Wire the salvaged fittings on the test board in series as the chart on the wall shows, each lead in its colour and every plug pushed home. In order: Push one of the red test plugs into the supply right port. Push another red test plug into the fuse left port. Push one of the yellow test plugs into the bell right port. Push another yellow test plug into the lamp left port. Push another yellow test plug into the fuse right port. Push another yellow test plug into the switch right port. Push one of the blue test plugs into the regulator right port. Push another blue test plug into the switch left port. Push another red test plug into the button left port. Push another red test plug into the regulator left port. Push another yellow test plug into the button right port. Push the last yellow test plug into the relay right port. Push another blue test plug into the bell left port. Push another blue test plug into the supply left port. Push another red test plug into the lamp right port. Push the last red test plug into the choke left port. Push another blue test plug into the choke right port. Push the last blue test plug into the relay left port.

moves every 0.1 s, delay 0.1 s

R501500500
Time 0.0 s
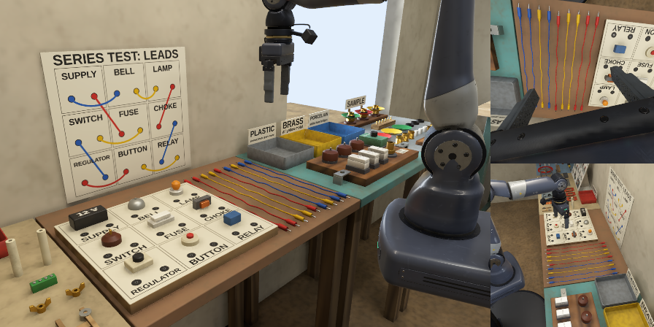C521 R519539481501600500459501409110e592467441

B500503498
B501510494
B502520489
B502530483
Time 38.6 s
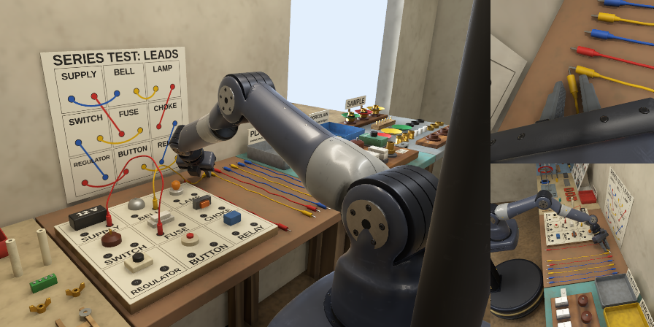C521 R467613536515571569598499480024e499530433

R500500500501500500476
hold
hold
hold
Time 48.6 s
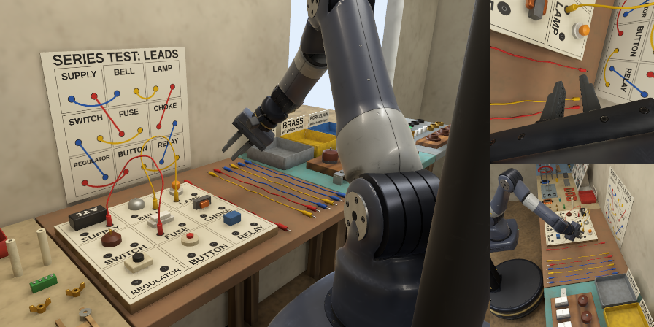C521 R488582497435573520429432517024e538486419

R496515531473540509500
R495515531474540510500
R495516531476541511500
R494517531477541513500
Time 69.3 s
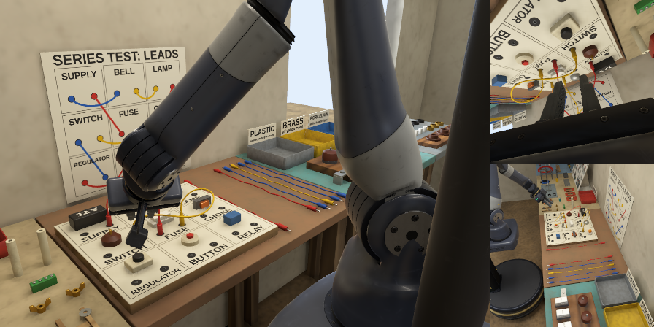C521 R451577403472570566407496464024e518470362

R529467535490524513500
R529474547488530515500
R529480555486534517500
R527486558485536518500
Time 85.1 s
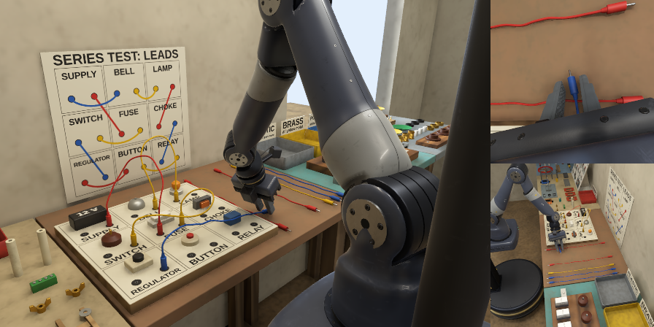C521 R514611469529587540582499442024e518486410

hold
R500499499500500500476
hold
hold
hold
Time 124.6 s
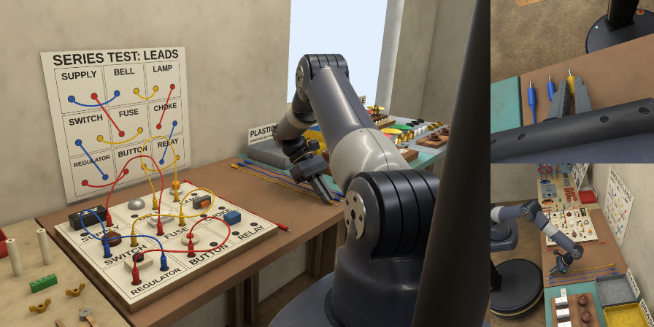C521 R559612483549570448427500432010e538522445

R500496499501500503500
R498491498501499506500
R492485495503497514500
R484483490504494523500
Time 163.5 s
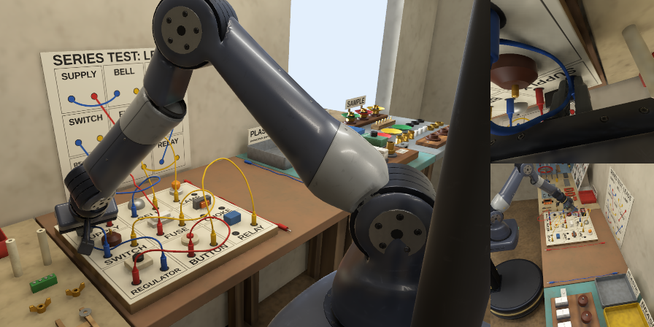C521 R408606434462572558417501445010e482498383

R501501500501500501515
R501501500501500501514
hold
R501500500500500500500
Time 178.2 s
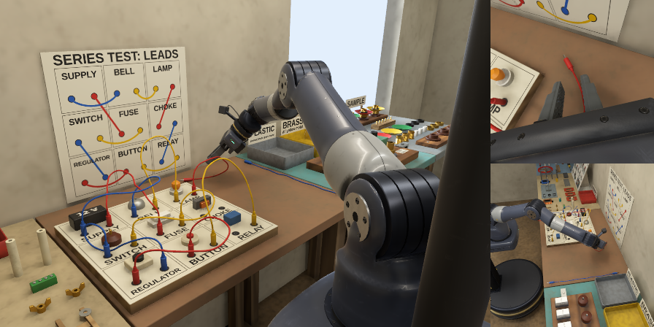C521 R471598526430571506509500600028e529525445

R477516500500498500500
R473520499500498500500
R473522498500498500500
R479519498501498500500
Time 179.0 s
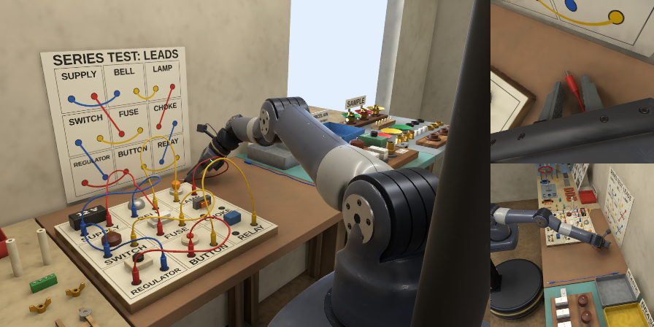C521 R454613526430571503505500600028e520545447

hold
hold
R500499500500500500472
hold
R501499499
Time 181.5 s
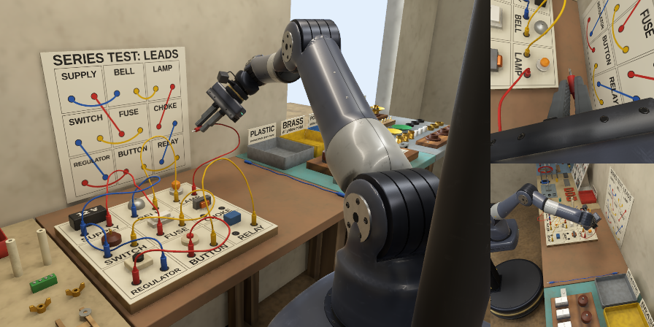C521 R468565506427567486434437540010e529506435

R514497477530465510500
R513502476531466510500
R512507476531467511500
R511511475530469511500
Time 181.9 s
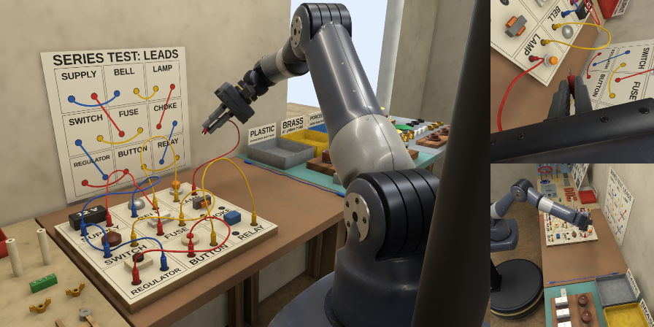C521 R474565496427565479441425472010e533499430

R510517475531470511500
R508520474532472511500
R507524472532472510500
R505527471532473508500
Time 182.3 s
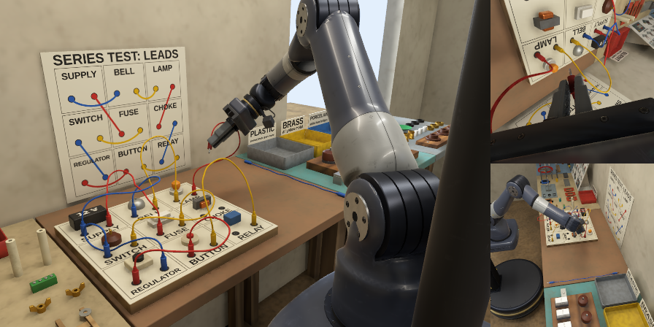C521 R477573485427564477476444421010e535494426

R502532469532473507500
R500534466531473506500
R497535463527475504500
R495533463521479502500
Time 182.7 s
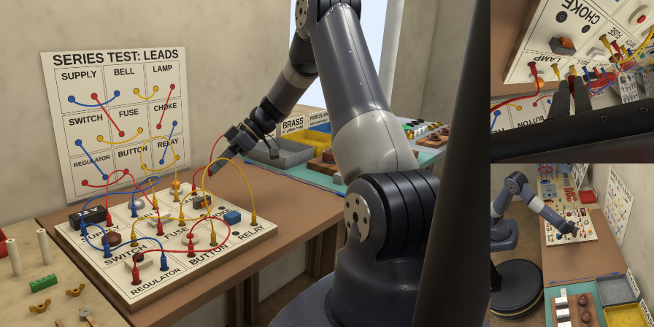C521 R477587471429567478517486402010e534491423

R494528467512483500500
R494522473505488499500
R495514482
R497507490500498499500
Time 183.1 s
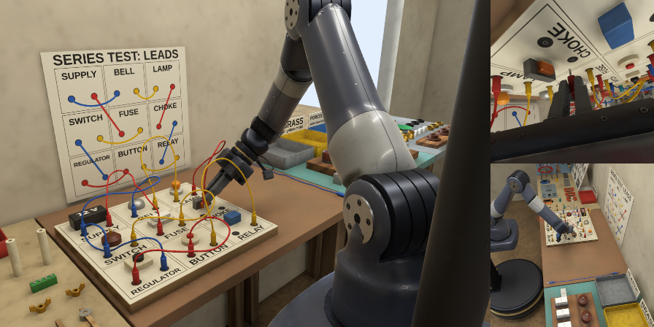C521 R474599458435571474539501408010e529491422

R499503496
hold
hold
hold
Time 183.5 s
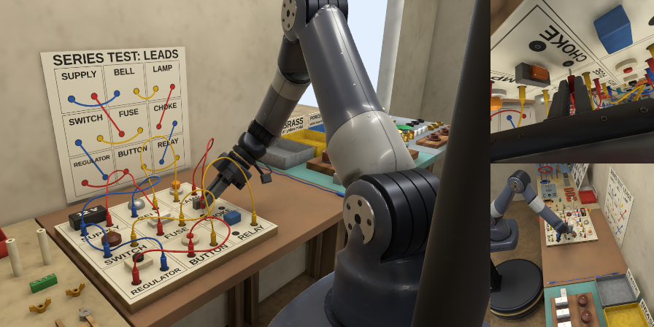C521 R474600456435571473539501408010e528491422

hold
hold
R501502499501499501500
R501505499502499502500
R501506500
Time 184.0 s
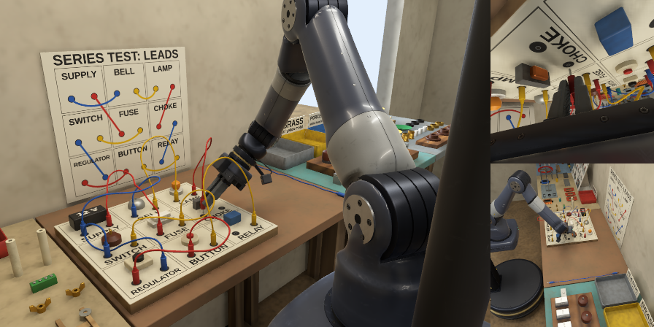C521 R474601456435571473540502408010e528492422

R500504500
R500504500
R500505499
R500507499
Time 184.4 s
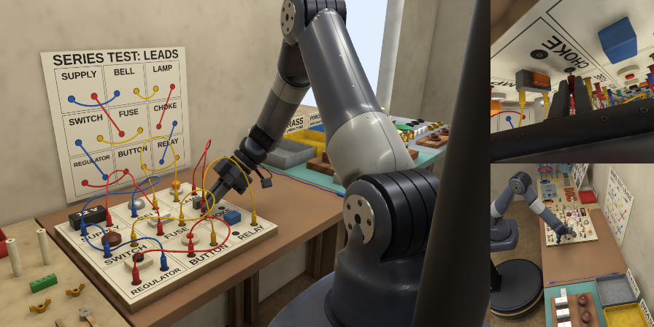C521 R474603456434571474540503408010e528493424

R500509499
R500509499
R500509499
R500506499
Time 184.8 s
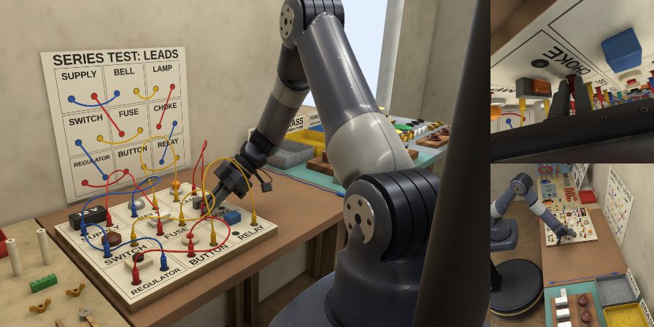C521 R474606456434570474540503408010e527495425

R500505499
R500502499
R500498499
hold
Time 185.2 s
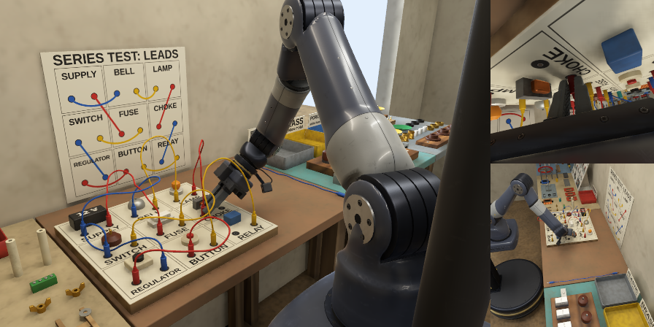C521 R474606456434570474540503408010e527495425

hold
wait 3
R500500499
R500501499500500501514
hold
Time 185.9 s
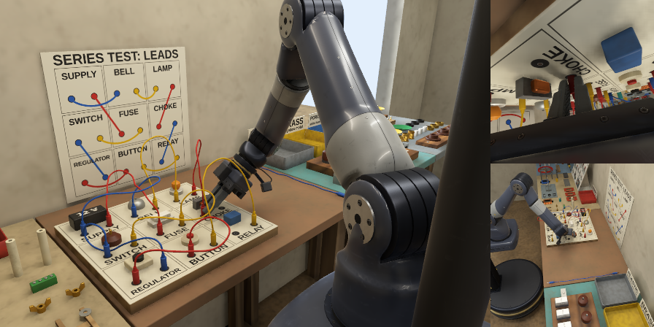C521 R474606456435571474540503408010e527494425

hold
R501500500
hold
R504495501
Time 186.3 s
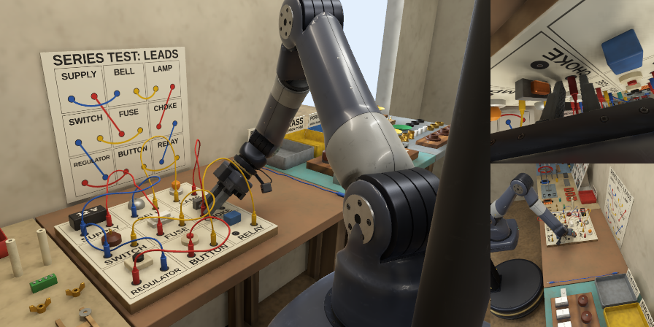C521 R474606456434571474540503408024e527495425

R507488503
R515480506
R523474510
R531466514
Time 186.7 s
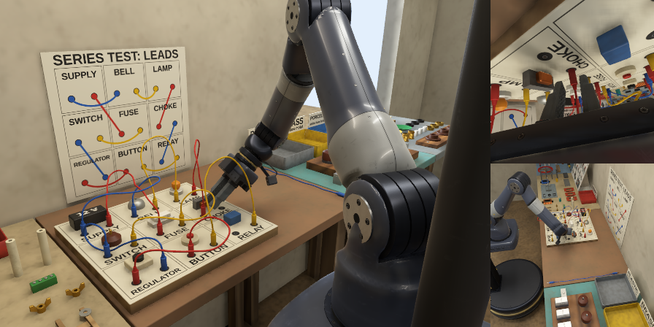C521 R478600458434571474540503408024e530492424

R537460516
R541457516499500499500
R544459517498500496500
R544470517496501490500
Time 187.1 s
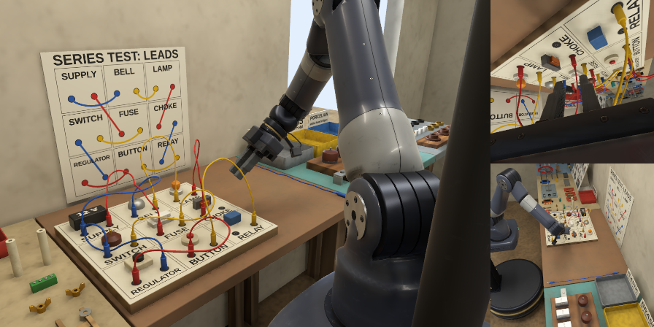C521 R495582465435571474539502408024e540485418

R545483518493503482500
R547501522490506472500
R550515526488510464500
R553525530488514459500
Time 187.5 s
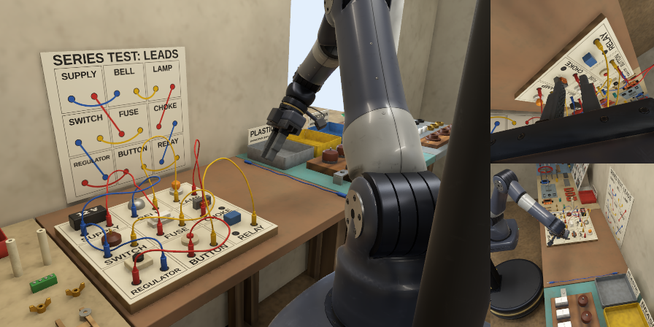C521 R516578474458585468530479407024e545485418

R554530532490517457500
R555533533494519456500
R554531532497519457500
R553529530500520457500
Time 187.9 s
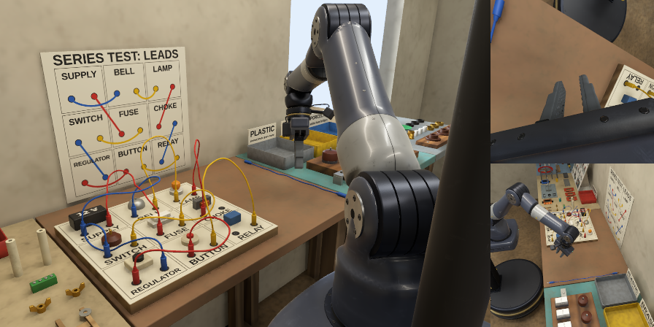C521 R540590487505591459485461409024e542499432

R550528528503521457500
R541523522505519462500
R532519516505515468500
R520512509505510477500
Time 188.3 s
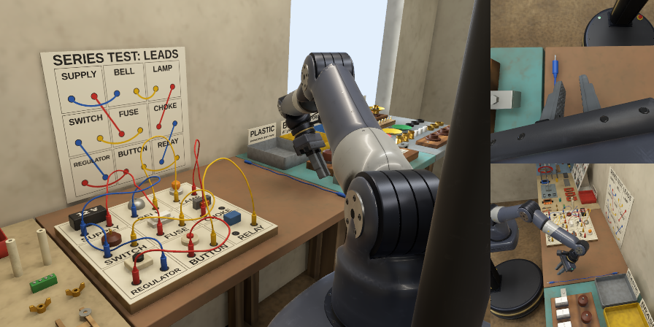C521 R560600498543578454442485420024e541521445

R511508504504506485500
R505503502502502492500
hold
R500500499
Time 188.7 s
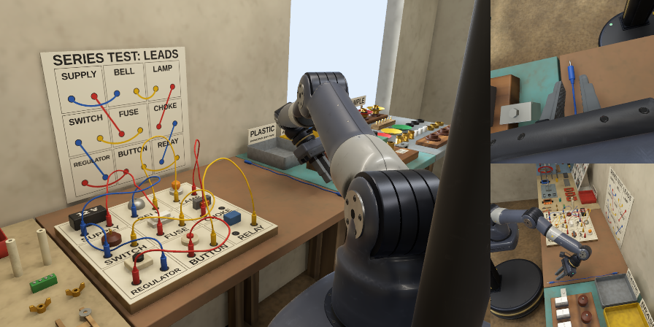C521 R564603500554570453434500425024e540531449

R500500499500500500500
hold
hold
R509507494500503500500
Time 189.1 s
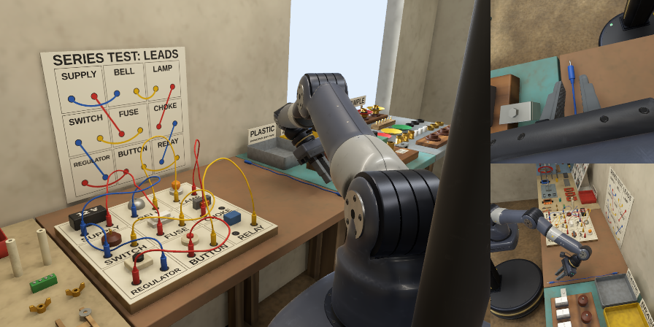C521 R564603500554570453434500425024e540532449

R517515490500507500500
R517517489500508500500
R511515491500506500500
R506511493500503500500
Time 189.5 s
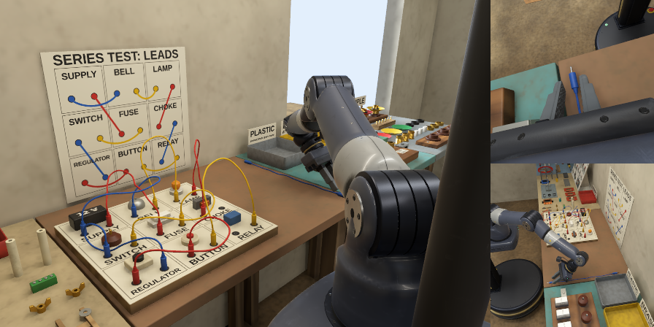C521 R570609497549570448428500431024e543533449

R504506495
R502502497
hold
hold
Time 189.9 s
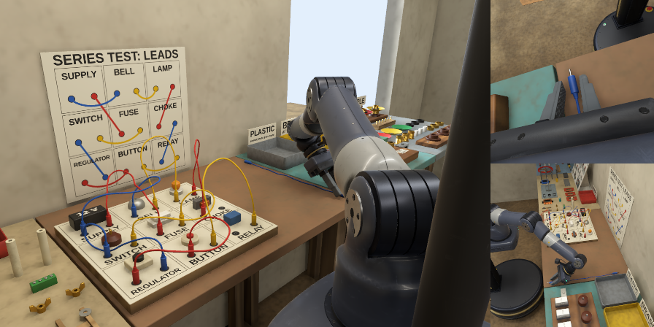C521 R571612495549570447427500432024e545534450

R500499499501500500476
hold
hold
hold
hold
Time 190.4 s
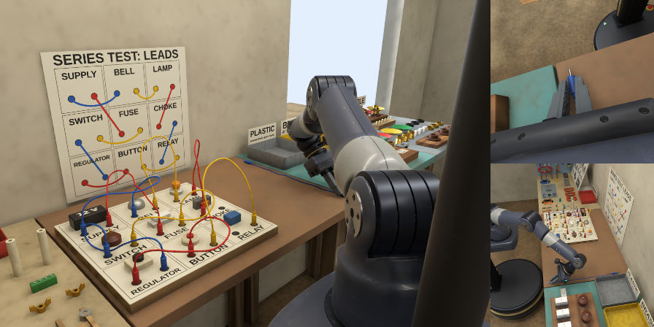C521 R571612495549570448427500432011e545533450

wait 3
R499496499500500502500
R497492499500499506500
R491487498500496512500
R484484497501493519500
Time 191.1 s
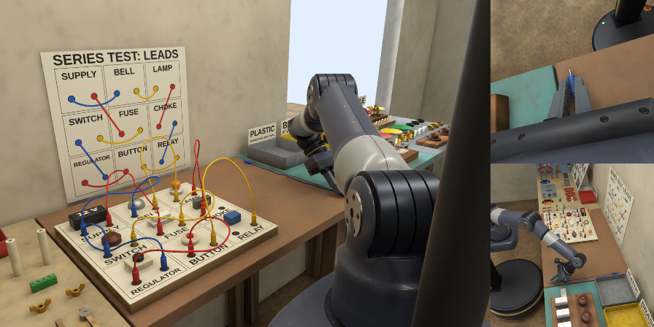C521 R571611495546572448427497432010e545531449

R472481495503490529500
R461480492504487536500
R451480489506485539500
R442481485509484541500
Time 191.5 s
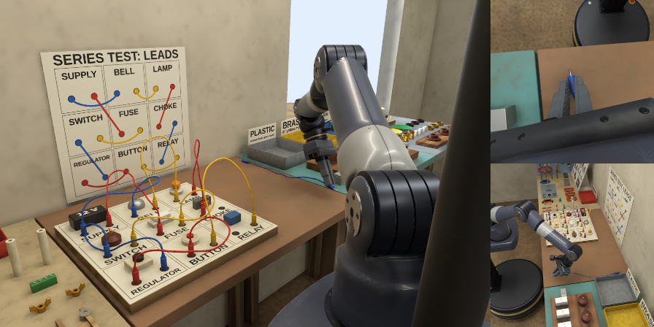C521 R559604493521587456444474421010e547515443

R437483482511485540500
R434486479512487538500
R433490477513489535500
R434493475514491532500
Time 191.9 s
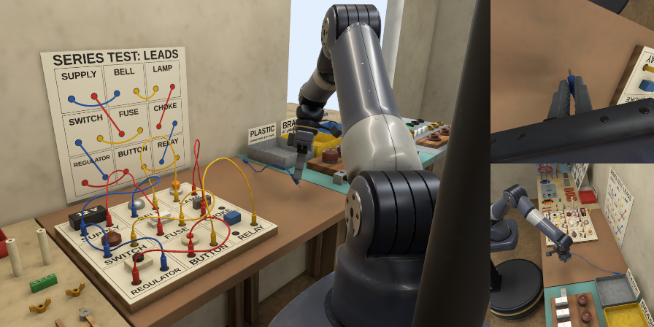C521 R532597487476593471482467407010e547498431

R436496473514494528500
R439500473513496523500
R444504473512497518500
R451507475510499514500
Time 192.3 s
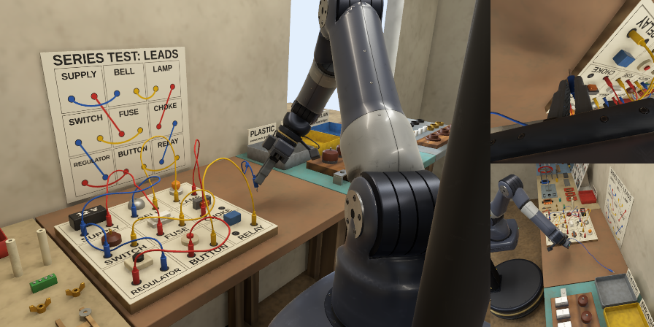C521 R504595476442580486503484401010e543490423

R463508479508500510500
R474508484506500506500
R485506490503500503500
R492504494501499502500
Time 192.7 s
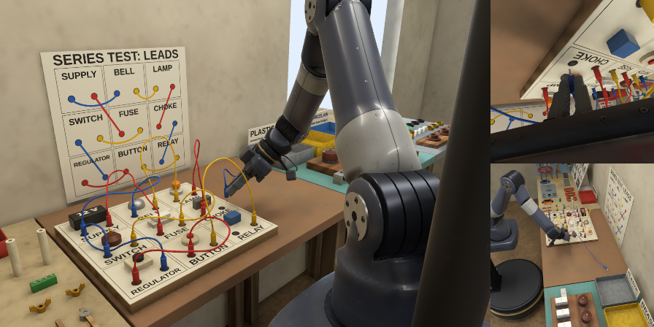C521 R487599468431572495505498400010e537488421

R497502497501499501500
hold
hold
hold
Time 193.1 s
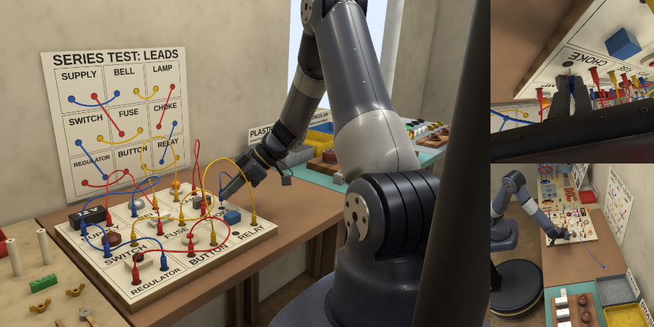C521 R485600466430571495506500400010e536489421

R500502500
R500505500501500500500
R500506499
R501505499
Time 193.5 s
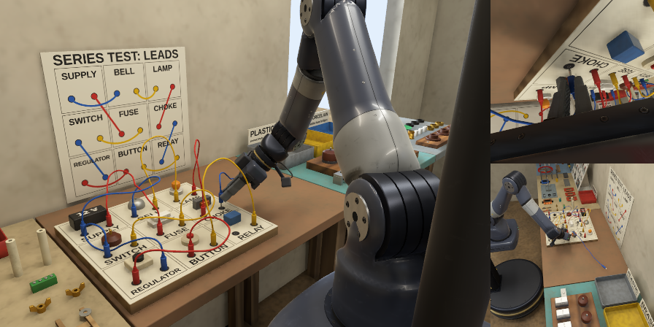C521 R485601466430571496506500400010e535489422

R501505499
R500505500
R500507499
R500509499
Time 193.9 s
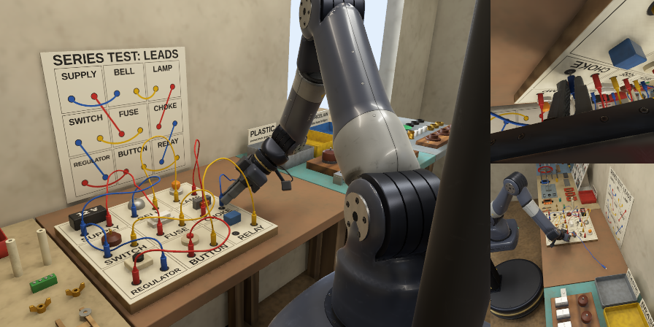C521 R485604466430571496506500400010e535491423

R500509499
R499509499
R499506499
hold
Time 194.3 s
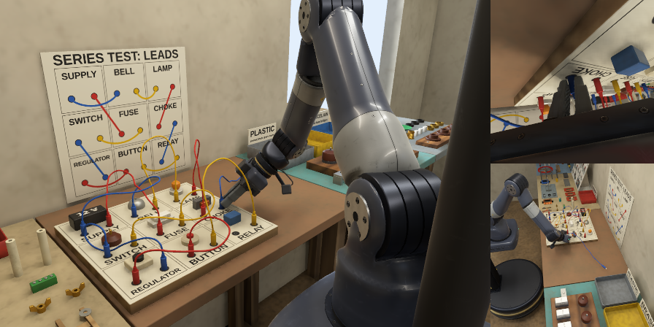C521 R485605466429570496506501400010e535492425

R499502499
R499499499
R499498499
hold
hold
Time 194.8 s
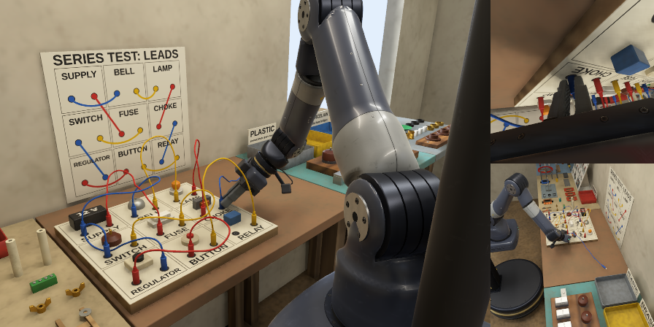C521 R485605466430571496506501400010e535492424

R500500499
R500502499500500501514
hold
hold
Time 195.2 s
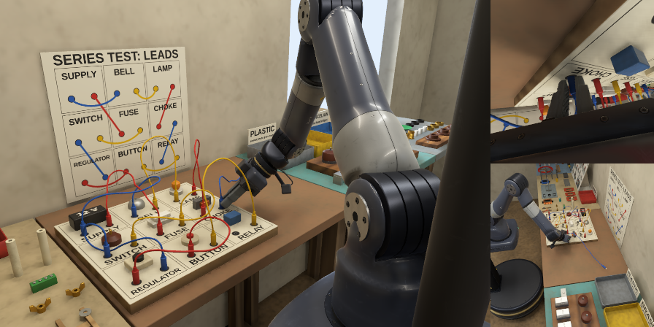C521 R485606466430571496506501400017e535492425

hold
R501498500
R504494500
R508488501
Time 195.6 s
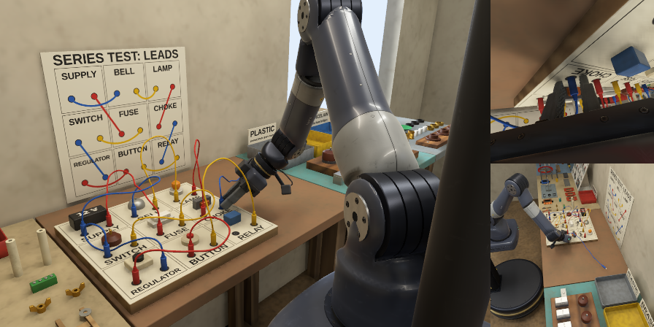C521 R485606466430571496506500400024e535492425

R516481501
R525473502
R534465503
R540459503
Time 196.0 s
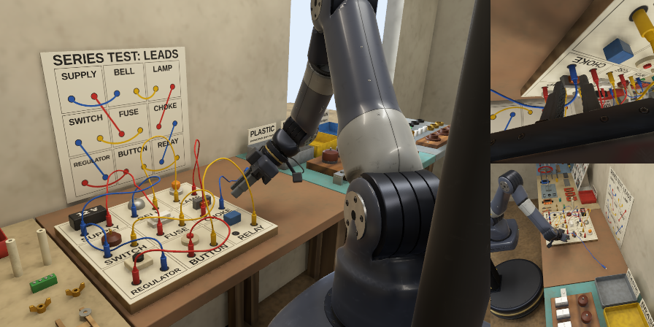C521 R494596467429571496506501400024e540487420

R542459504502498498500
R539464506505496494500
R530476513510491487500
R521488522515487481500
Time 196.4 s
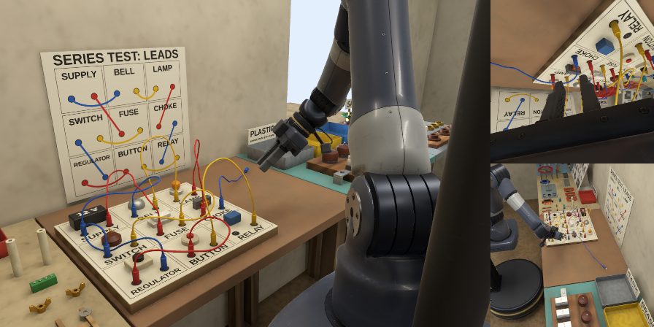C521 R511580469434575498510506401024e548479410

R509501534521482476500
R500509545525478472500
R493512554527475471500
R489513559528473471500
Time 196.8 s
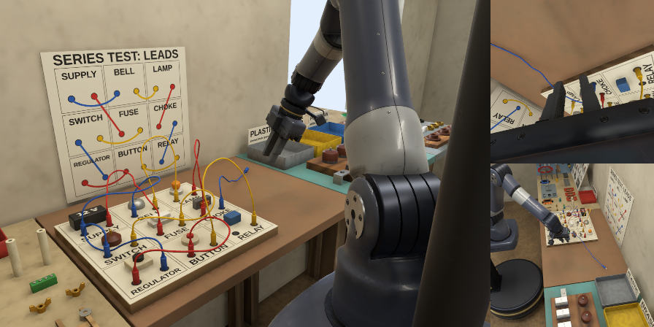C521 R515581486466594510544525414024e544478409

R487514561528472472500
R485513562528472473500
R484514560527471473500
R484515554524471474500
